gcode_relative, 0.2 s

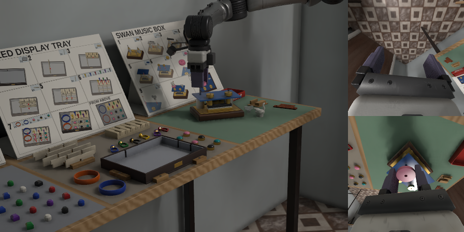R 428 -691 111, 0 0 -100, -98 18 0, 41. L 497 -47 232, 0 0 -100, 0 -100 0, 94. Base. Camera 1998 -544 479, -95 -14 -29, -14 99 -3

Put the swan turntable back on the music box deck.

T1 G91 G1 X-0.2 Y0.7 Z-5.1 A0.0 B0.0 C0.0 S30.9
